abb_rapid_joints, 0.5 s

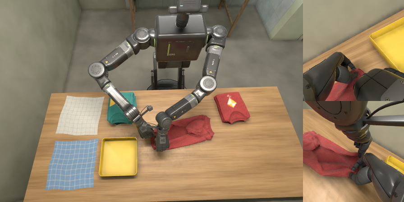R joints 80 55 -92 97 85 -37 28, 526 -181 57, -13 35 -93, 94 34 0, 0, tips 15 39 123, 16 57 124, 7 45 62, -10 43 56, -22 42 51. L joints 83 -14 -92 44 49 -61 78, 619 -162 57, 2 -17 -99, -100 -9 0, 0, tips 15 -38 124, 16 -54 125, 7 -45 63, -10 -43 56, -22 -42 51. Torso joints 268. Base. Camera 782 -191 1074, -42 1 -91, 3 100 -1
T_ROB_R: MoveAbsJ [80.1,55.3,-91.6,96.9,84.6,-36.6,27.8], vmax, fine, tool0;
T_ROB_R: g_MoveTo 0.0;
T_ROB_R: Set_thumb [15.4,39.0,122.8];
T_ROB_R: Set_index [16.1,56.8,124.3];
T_ROB_R: Set_middle [6.5,44.9,62.1];
T_ROB_R: Set_ring [-10.0,42.6,55.9];
T_ROB_R: Set_little [-21.8,41.6,50.6];
T_ROB_L: MoveAbsJ [82.7,-14.2,-91.5,43.7,48.8,-61.3,77.5], vmax, fine, tool0;
T_ROB_L: g_MoveTo 0.0;
T_ROB_L: Set_thumb [15.5,-37.7,123.9];
T_ROB_L: Set_index [16.3,-54.0,124.9];
T_ROB_L: Set_middle [6.7,-44.9,62.9];
T_ROB_L: Set_ring [-10.3,-43.2,56.0];
T_ROB_L: Set_little [-22.1,-41.8,50.7];
Set_torso [267.5];
Set_base [0.0,0.0,0.0];

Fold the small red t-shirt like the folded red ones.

T_ROB_R: MoveAbsJ [80.2,55.2,-91.6,96.9,84.6,-36.6,27.9], vmax, fine, tool0;
T_ROB_R: Set_thumb [16.2,47.3,119.8];
T_ROB_R: Set_index [17.3,49.5,121.0];
T_ROB_R: Set_middle [6.5,44.4,63.0];
T_ROB_R: Set_ring [-10.1,42.9,55.8];
T_ROB_R: Set_little [-21.4,41.6,50.6];
T_ROB_L: MoveAbsJ [82.7,-14.2,-91.5,43.7,48.9,-61.2,77.4], vmax, fine, tool0;
T_ROB_L: Set_thumb [16.5,-50.5,120.1];
T_ROB_L: Set_index [18.3,-42.0,121.0];
T_ROB_L: Set_middle [6.7,-45.0,62.9];
T_ROB_L: Set_ring [-10.8,-42.7,55.6];
T_ROB_L: Set_little [-21.4,-41.3,51.2];
